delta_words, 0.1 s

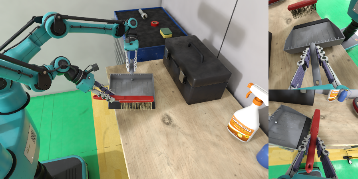R -110 636 632, 72 69 3, 3 1 -100, 21. L -16 681 903, 2 72 -70, -100 0 -3, 22. Camera 758, 0 68 73, 100 0 0

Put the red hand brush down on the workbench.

R right 42 up 2 near 62 ccw 1 tipright 1 close 21 L right 13 up 3 away 9 tipnear 1 ccw 4 close 22
